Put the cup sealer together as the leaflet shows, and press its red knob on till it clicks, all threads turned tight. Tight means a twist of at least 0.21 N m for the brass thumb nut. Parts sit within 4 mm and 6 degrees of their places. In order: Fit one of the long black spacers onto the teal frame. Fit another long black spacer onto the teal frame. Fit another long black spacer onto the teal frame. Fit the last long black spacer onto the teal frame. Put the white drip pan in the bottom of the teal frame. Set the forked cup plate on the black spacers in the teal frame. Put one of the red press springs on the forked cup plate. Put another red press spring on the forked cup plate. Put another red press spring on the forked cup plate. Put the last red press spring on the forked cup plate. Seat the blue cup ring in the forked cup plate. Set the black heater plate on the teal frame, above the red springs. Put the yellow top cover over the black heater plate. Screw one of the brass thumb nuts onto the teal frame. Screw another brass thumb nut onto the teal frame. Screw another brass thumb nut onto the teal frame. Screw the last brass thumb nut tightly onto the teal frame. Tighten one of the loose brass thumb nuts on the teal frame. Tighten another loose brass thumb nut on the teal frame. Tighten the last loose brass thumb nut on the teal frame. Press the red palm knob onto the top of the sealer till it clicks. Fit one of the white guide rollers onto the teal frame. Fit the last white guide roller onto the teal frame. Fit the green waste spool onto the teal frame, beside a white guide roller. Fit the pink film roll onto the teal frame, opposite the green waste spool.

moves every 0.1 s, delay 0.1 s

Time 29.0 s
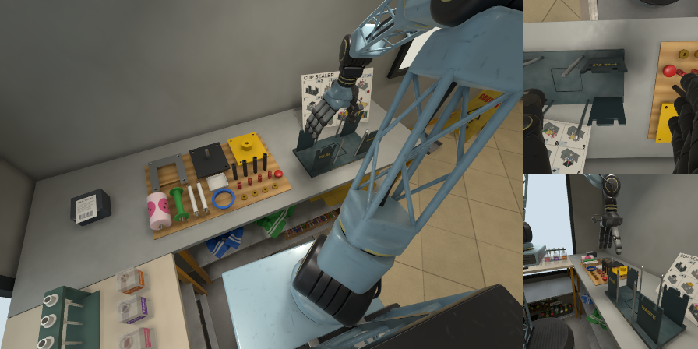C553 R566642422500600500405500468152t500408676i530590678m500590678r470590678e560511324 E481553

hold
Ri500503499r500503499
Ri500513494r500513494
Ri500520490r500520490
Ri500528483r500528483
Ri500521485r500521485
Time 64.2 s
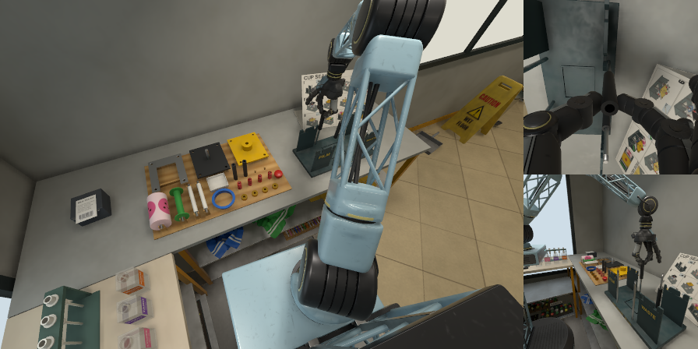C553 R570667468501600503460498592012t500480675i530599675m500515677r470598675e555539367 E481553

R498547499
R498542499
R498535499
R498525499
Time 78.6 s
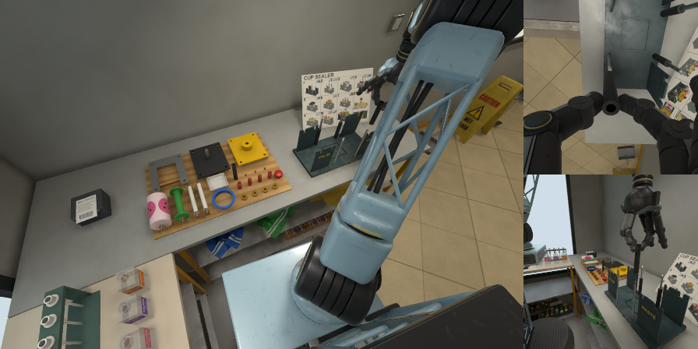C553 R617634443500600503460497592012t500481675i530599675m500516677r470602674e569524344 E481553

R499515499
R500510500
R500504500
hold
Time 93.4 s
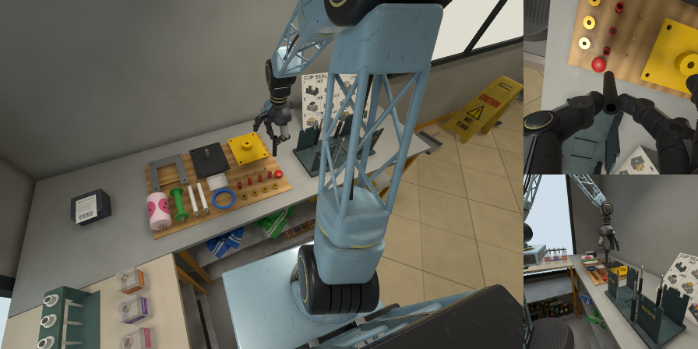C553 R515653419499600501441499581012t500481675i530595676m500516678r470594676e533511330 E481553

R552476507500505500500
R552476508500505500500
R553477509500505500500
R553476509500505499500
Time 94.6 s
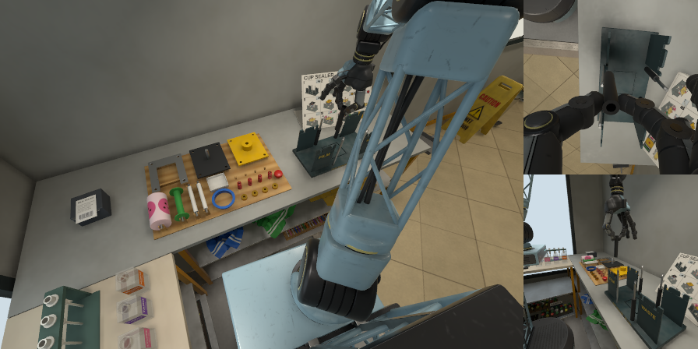C553 R579625429499600502458498591012t500481675i530596676m500516678r470594676e549510327 E481553

R521504503
R513515502
R505517501
R501513500
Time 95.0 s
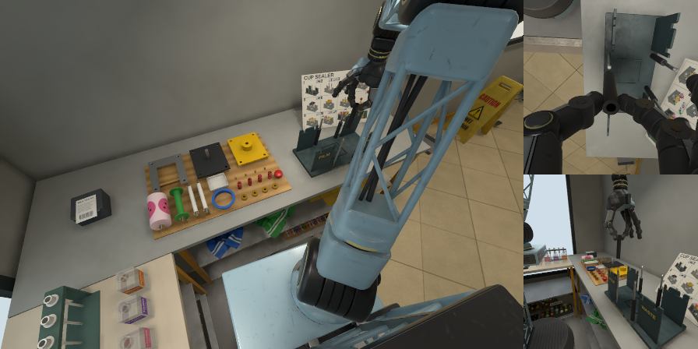C553 R587627430499600502460498592012t500481675i530596676m500516678r470594676e552512330 E481553

R499506500
hold
R499500500
hold
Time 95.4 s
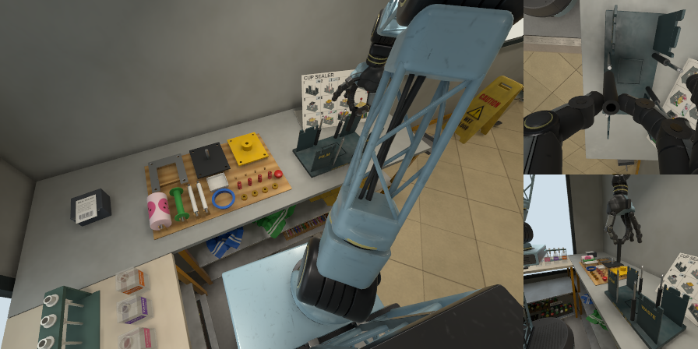C553 R587630430500600502460498592012t500481675i530596676m500516678r470594676e552513331 E481553

R500501499
R500504499501501500500
R499509499502501501500
R498515499502500501500
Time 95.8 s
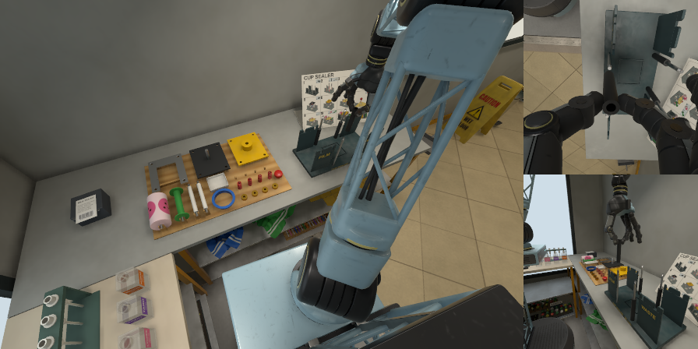C553 R587631430500600503461497592012t500481675i530596676m500516678r470594676e552512330 E481553

R498518498
R499516499
R500510499501500500500
R500504500
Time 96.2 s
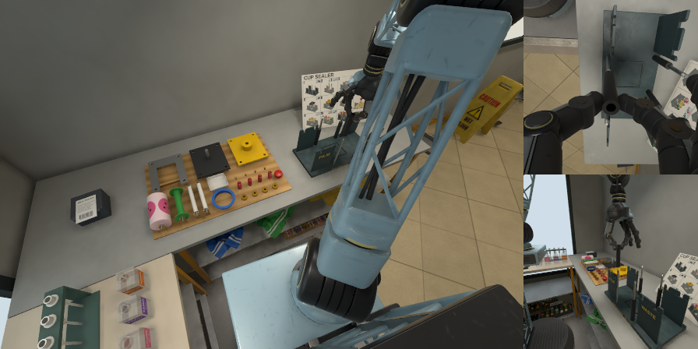C553 R587637430499600504460496592012t500481675i530596676m500516678r470594676e553513332 E481553

hold
hold
R500501500
R500503500
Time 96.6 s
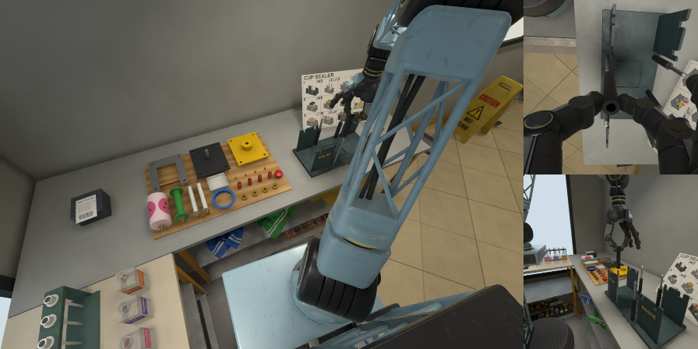C553 R587638430499600505460495592012t500481675i530596676m500516678r470594676e553513332 E481553

R500504500
R500504500
R500503500
R500503500
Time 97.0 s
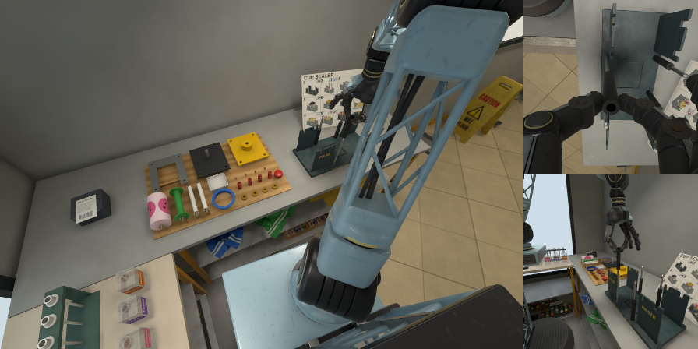C553 R587640430499600505460495592012t500481675i530596676m500516678r470594676e553514333 E481553

R500503500
R500503499
R500503499
R500503500
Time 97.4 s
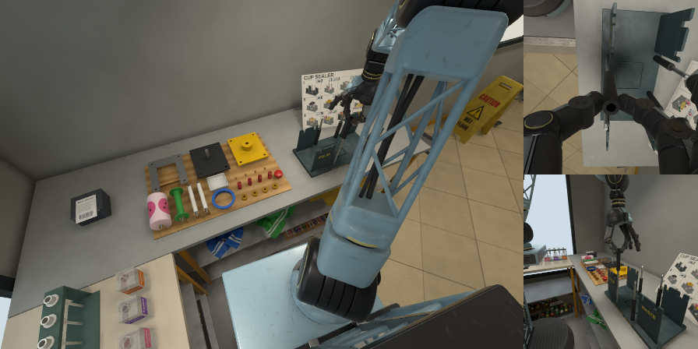C553 R587641430499600505460495592012t500481675i530596676m500516678r470594676e553514333 E481553

R500504500
R500505500
R500506500
R500506500
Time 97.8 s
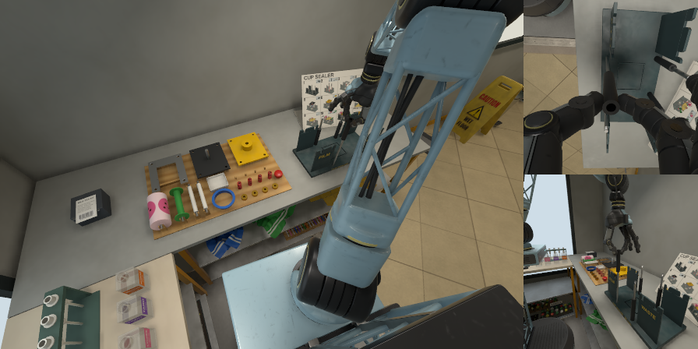C553 R587643430499600505460495592012t500481675i530596676m500516678r470594676e554514334 E481553

R500505500
hold
R500501500
hold
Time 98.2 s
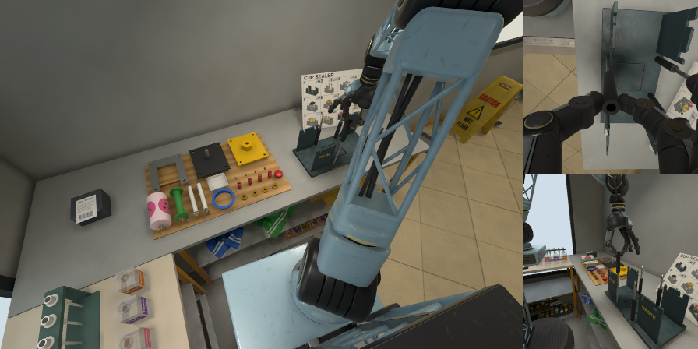C553 R587645430499600505460495592012t500481675i530596676m500516678r470594676e554515335 E481553

hold
hold
R500506500
R500516500
R500530500
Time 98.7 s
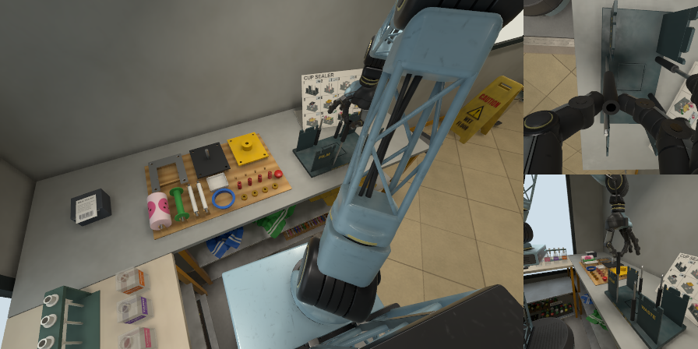C553 R587648430499600505460495592012t500481675i530596676m500516678r470594676e554516336 E481553

R500541500
R500548499
R500549499
R499549499
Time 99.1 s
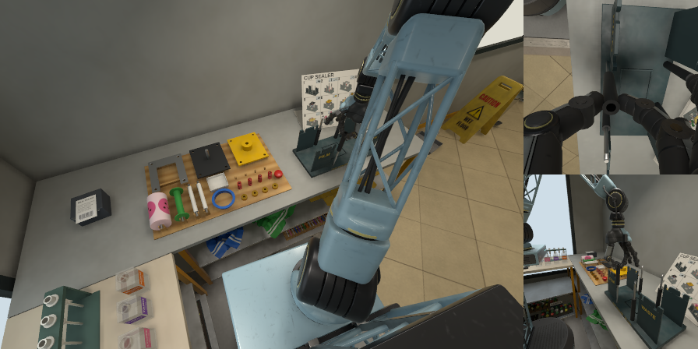C553 R587666430499600504461496592012t500481675i530596676m500516678r470594676e558522345 E481553

R499548500
R499544499
R499536499
R499525499
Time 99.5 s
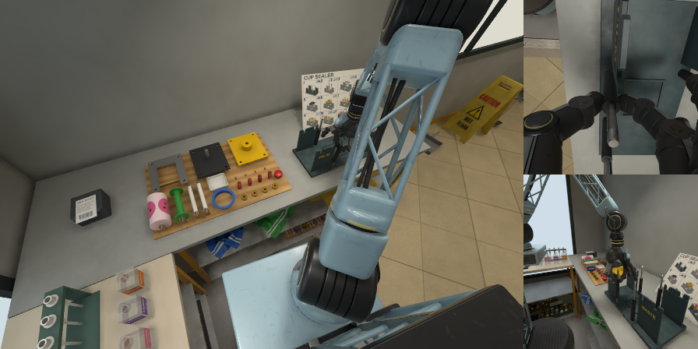C553 R587684430499600504461496592012t500481675i530596676m500516678r470594676e561529354 E481553

R499515499
R499507499
hold
hold
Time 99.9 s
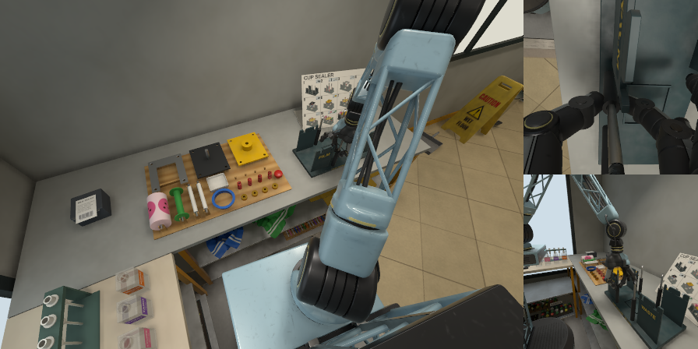C553 R587688430499600505461495592012t500481675i530596676m500516678r470594676e562531357 E481553

hold
R500500500
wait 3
Rt500516494i500499500m500474488
R499499500t500507497m500488495
R499499499t500499500i500501500m500499500
R499499499i500501500m500501500
hold
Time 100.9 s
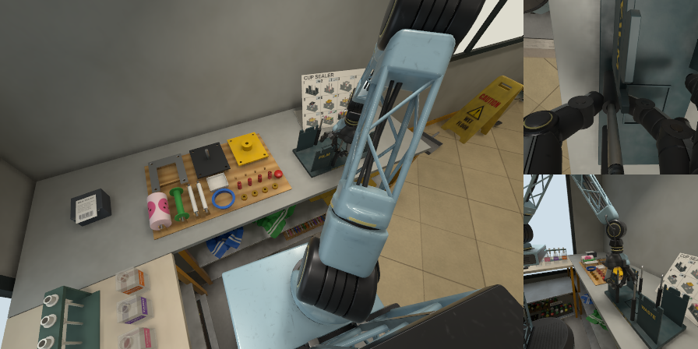C553 R587688430499600505461495592015t500480675i530596676m500518678r470594676e562531357 E481553

Rt500499500m500500499
Rt500498500m500501500
Rt500494500i500505497m500506500r500506497
Rt500491500i500516491m500509500r500516491
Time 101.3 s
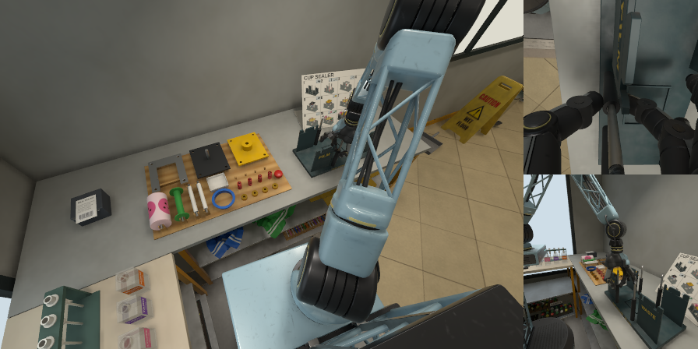C553 R587688430499600505461495592018t500478676i530596676m500520678r470594676e562531357 E481553

Rt500493500i500517490m500507500r500517491
Rt500496500i500516490m500503500r500516490
Ri500513491r500514490
Ri500511492r500512491
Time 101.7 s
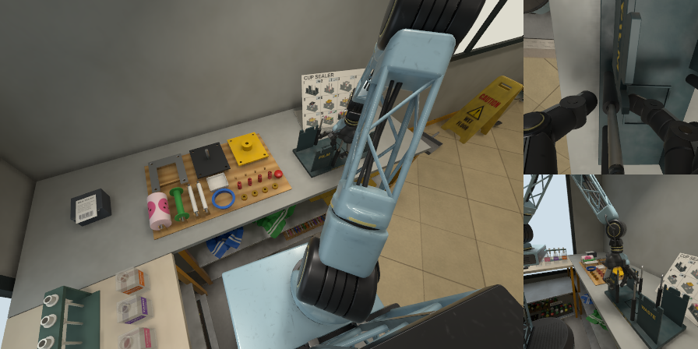C553 R587688430499600505461495592033t500471676i530615665m500527678r470614666e562531357 E481553

Ri500507494r500509493
hold
Ri500501498
Ri500503497
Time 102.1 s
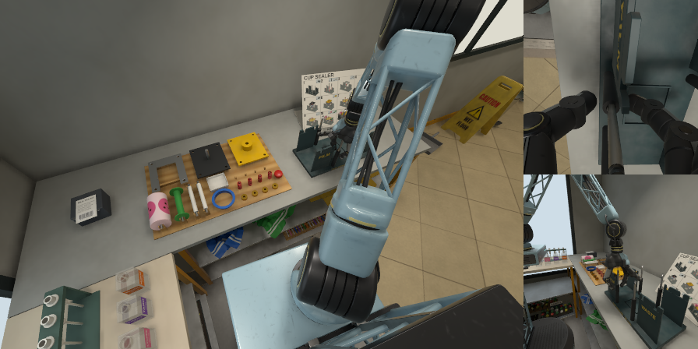C553 R587688430499600505461495592033t500471676i530621660m500527678r470624657e562531357 E481553

R500496500i500503497
R500490500i500503497
R500480500
R500471500i500503497
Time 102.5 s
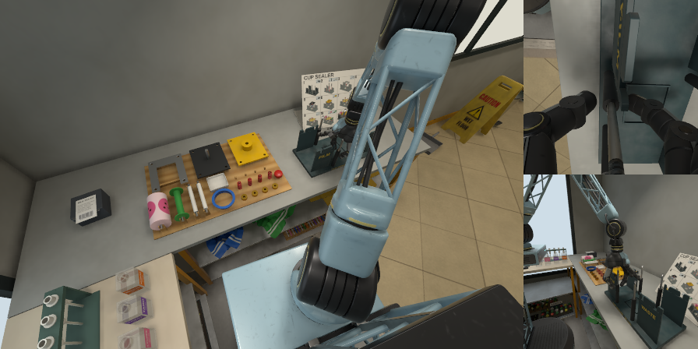C553 R587686430499600505461495592033t500471676i530619662m500527678r470624658e561529354 E481553

R500468500i500503497
R500470500i500503497
R500479500i500503497
R500486500i500505496
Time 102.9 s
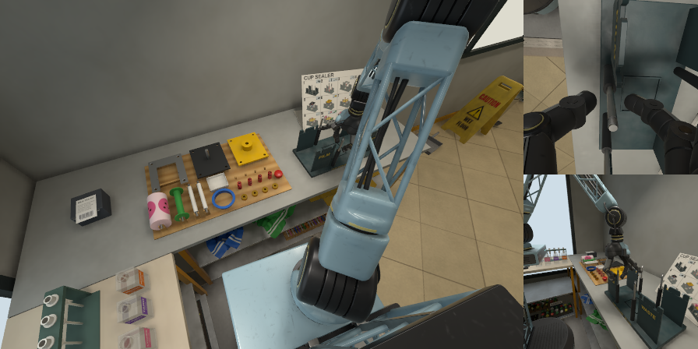C553 R587673430499600505460495592033t500471676i530616664m500527678r470624658e559524348 E481553

R500493500
Ri500506495
Ri500505496
Ri500504496
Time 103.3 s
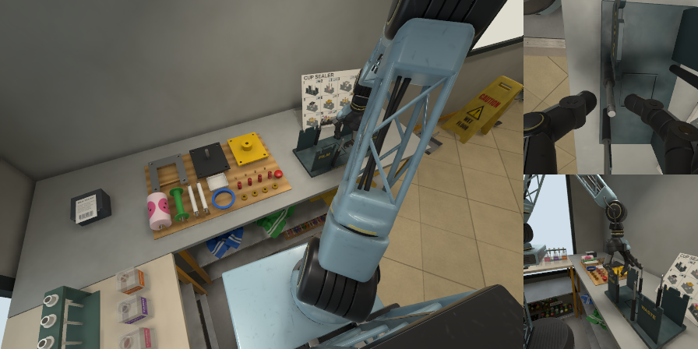C553 R587670430499600505460495592033t500471676i530621660m500527678r470624658e559523347 E481553

hold
Rt500495502i500499500m500505501r500498501
Rt500477506i500490508m500523505r500489508
Rt500459506i500477516m500539504r500479515
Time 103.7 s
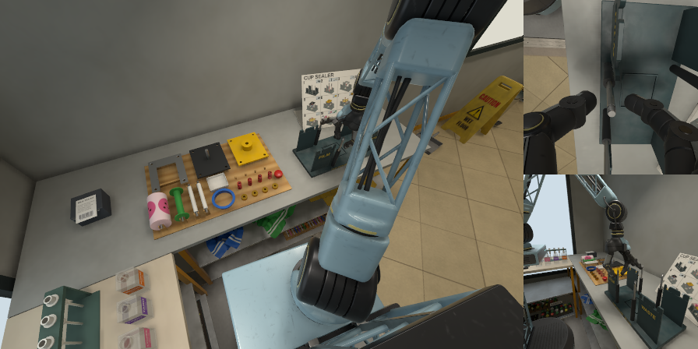C553 R587671430499600505461495592038t500468677i530622659m500530679r470621660e559523347 E481553

Rt500447500i500472518m500552499r500474515
Rt500459496i500477513r500482509
Rm500525495r500492502
Rt500486495i500494502m500511497
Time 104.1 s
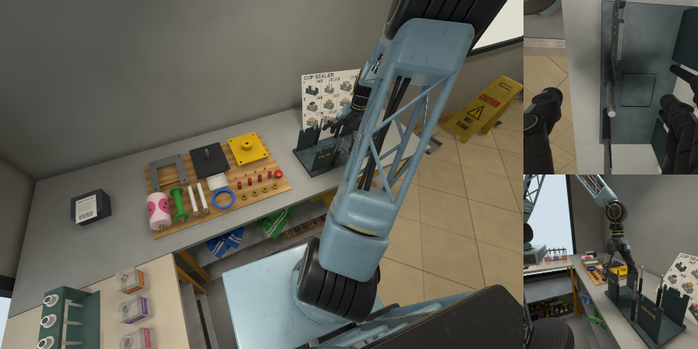C553 R587671430499600505461495592142t500417680i530594677m500583681r470589681e559523347 E481553

hold
Rr500502498
R500496500
R500490500
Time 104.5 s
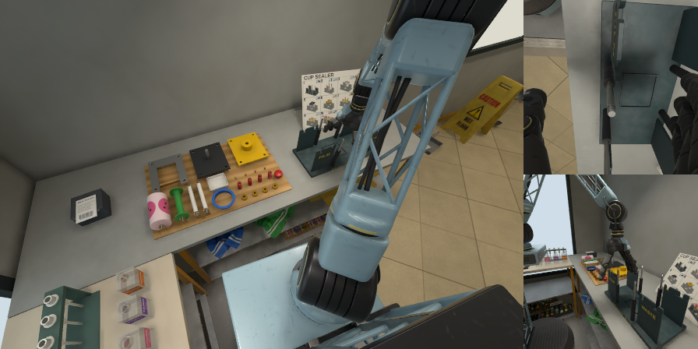C553 R587671430499600505460495592152t500408676i530590678m500590679r470590678e559523347 E481553

R496484499500501500500
R489483498500503500500t500501500i500499500r500499500
R479489496499506500500t500505500i500496500m500496500r500496500
R470498494499509500500t500508500i500493500m500493500r500493500
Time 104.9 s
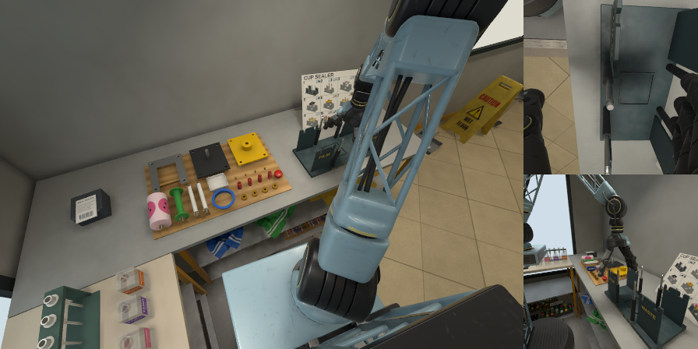C553 R584665429499600505463495593152t500408676i530589678m500590679r470589678e555520343 E481553

R463506493499512501500t500509500i500491500m500490500r500491500
R460508493499513501500t500510500i500490500m500490500r500490500
R459507492499513500500t500509500i500490500m500490500r500490500
R459507492500513500500t500508499i500490499m500490499r500489499
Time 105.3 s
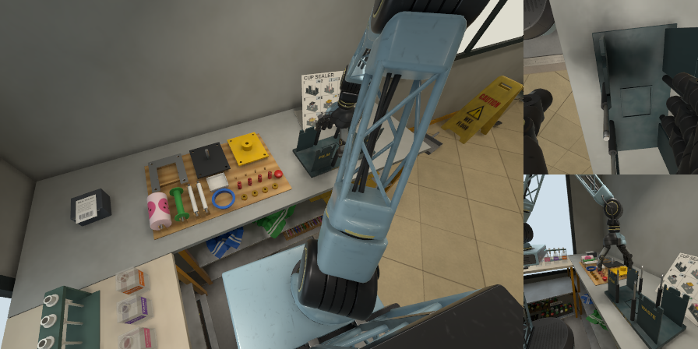C553 R569667426499600504480496598134t500419676i530577679m500577679r470577679e546518343 E481553

R458507491500513500500t500506499i500489499m500491499r500489499
R459508491500513501500t500506500i500489500m500491500r500489500
R459508492499513501500t500507500i500490500m500490500r500490500
R459508492499513501500t500508500i500489500m500489500r500494500
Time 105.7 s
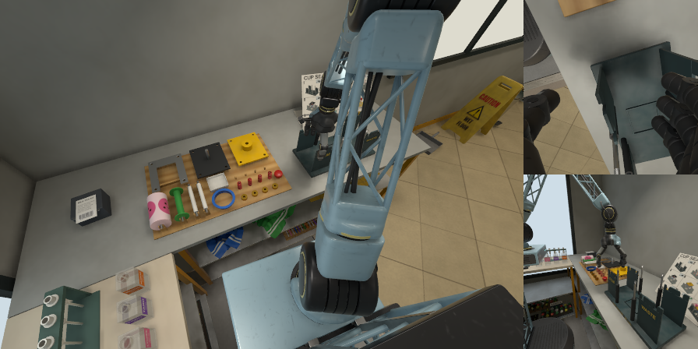C553 R552670423499600504498496600115t500427676i530564678m500565678r470564678e537517342 E481553

R458507492499513500500t500509500i500495500m500491500r500495500
R458507492500513500500t500510500i500495500m500496500r500495500
R458507492500513500500t500510500m500497500
R460508492500513501500t500501500i500497500r500498500
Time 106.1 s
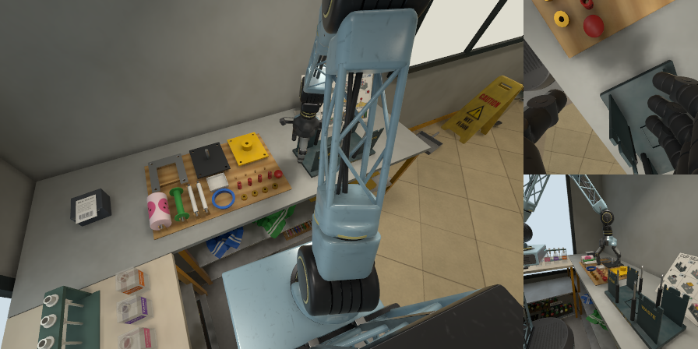C553 R535673420499600503518497598096t500437676i530556678m500556678r470557678e528517342 E481553

R459508492499512501500i500499500m500500499
R459508492499512500500t500501500m500499500r500499500
R459508492499513500500t500505500
R459508492500513500500t500509500i500497500m500496500r500496500
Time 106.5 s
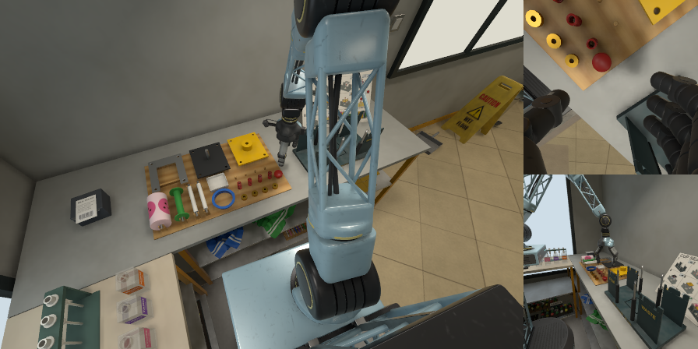C553 R518676416500600502535498594093t500438676i530554678m500555678r470555678e518518342 E481553

R459507492500513500500t500501500i500500501m500500501r500499500
R459507492500513500500t500501500i500501500m500501500r500501500
R459508492500513501500r500501500
R459508492500513501500
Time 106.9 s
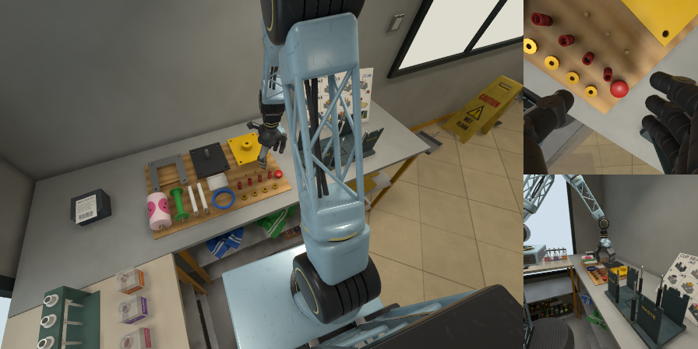C553 R501679413500600502553498585088t500443676i530554678m500554678r470554678e507520341 E481553

R459508492499513500500
R459507492500513500500
R458508492500513500500
R459508492500513500500
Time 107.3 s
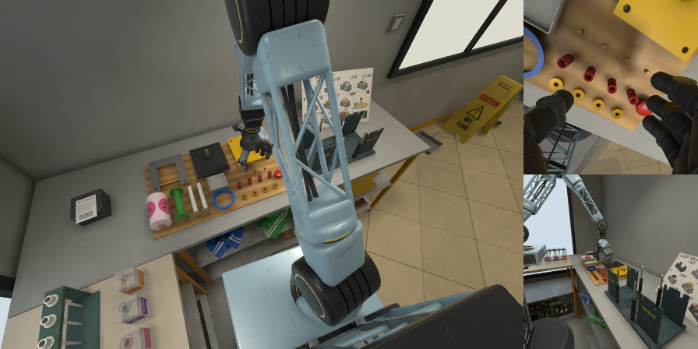C553 R484683410500600501568499573089t500443676i530555678m500555678r470554678e496523339 E481553

R459508492500513500500
R459507492500513501500
R460507492500513501500
R459508492500513500500
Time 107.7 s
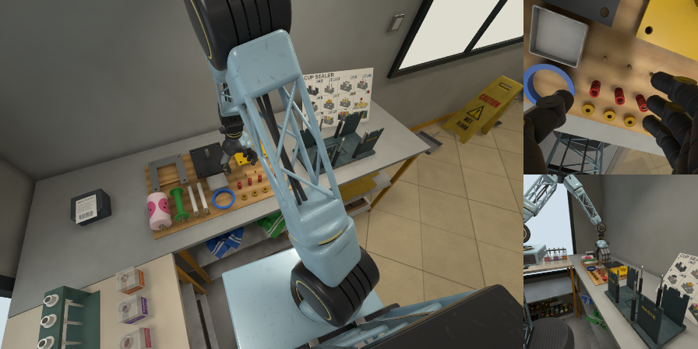C553 R467686407500600501581500559089t500443676i530555678m500555678r470554678e484526337 E481553

R459508492500512500500
R460508492500512500500
R467509494500511500500
R472513495500509500500
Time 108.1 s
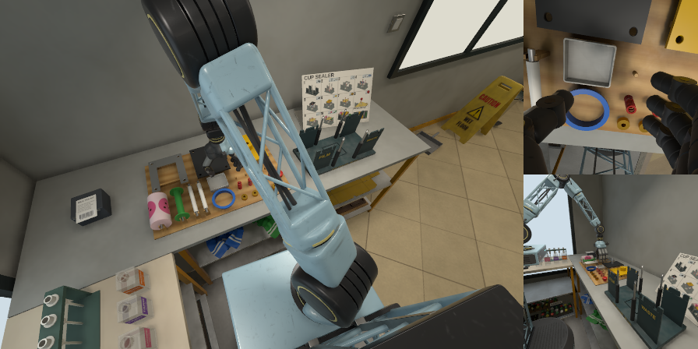C553 R450689403500600500590499544089t500443676i530555678m500555678r470554678e472531334 E481553

R482518497500506501500
R491524498500503501500
R498522499
R499516500
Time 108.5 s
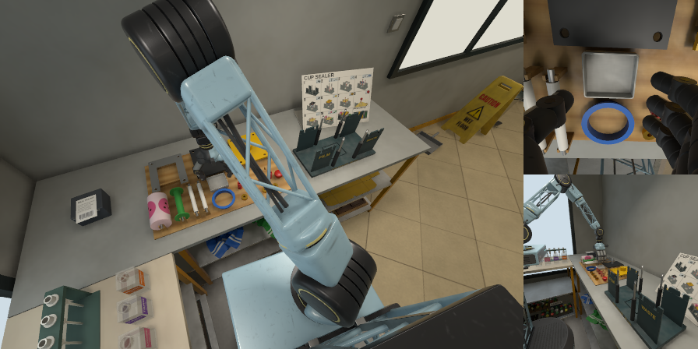C553 R443697402500600500593500537089t500443676i530555678m500555678r470554678e467537337 E481553

R500508499
hold
hold
hold
